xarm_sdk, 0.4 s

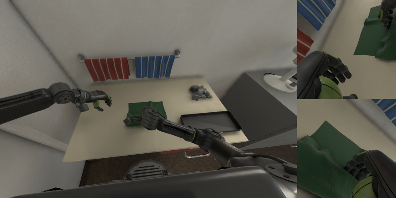R 398 -20 797, 3 0 -100, 100 -1 3, 63, tips 16 5 124, 21 83 125, 4 83 125, -13 81 122, -28 80 109. L 450 210 887, 1 0 -100, -70 71 -1, 31, tips 15 -24 125, 21 -70 125, 4 -70 125, -13 -70 122, -27 -73 110. Base. Head -6 50. Camera 98 -6 1357, 63 -6 -77, -10 -100 0
right.set_servo_cartesian([397.6, -19.8, 797.4, 178.3, -0.1, 89.5])
right.set_gripper_position(561)
right.move_thumb(15.5, 4.9, 124.2)
right.move_index(21.1, 83.5, 125.5)
right.move_middle(3.6, 83.2, 125.1)
right.move_ring(-12.9, 80.5, 121.7)
right.move_little(-27.7, 80.5, 108.8)
left.set_servo_cartesian([450.0, 209.5, 886.8, -179.5, 0.3, -135.3])
left.set_gripper_position(277)
left.move_thumb(15.0, -23.7, 124.7)
left.move_index(21.1, -69.9, 125.2)
left.move_middle(3.9, -70.2, 125.1)
left.move_ring(-12.6, -70.3, 121.6)
left.move_little(-27.1, -72.8, 109.7)
base.move(0.0, 0.0, 0.0)
head.move(-5.7, 50.4)

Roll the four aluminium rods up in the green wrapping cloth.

right.set_servo_cartesian([393.5, -19.7, 796.8, 178.4, -0.1, 89.5])
right.set_gripper_position(415)
right.move_thumb(15.6, 22.6, 123.2)
right.move_index(21.1, 76.4, 125.0)
right.move_middle(4.6, 78.3, 124.2)
right.move_ring(-12.7, 78.7, 121.6)
right.move_little(-27.7, 80.0, 108.8)
left.set_servo_cartesian([450.1, 209.5, 886.8, -179.5, 0.3, -135.3])
left.set_gripper_position(279)
left.move_thumb(14.8, -23.4, 124.7)
left.move_index(21.4, -70.3, 125.3)
left.move_middle(4.1, -69.8, 125.3)
left.move_ring(-12.6, -70.8, 122.1)
left.move_little(-27.0, -72.9, 109.7)
head.move(-5.6, 50.4)
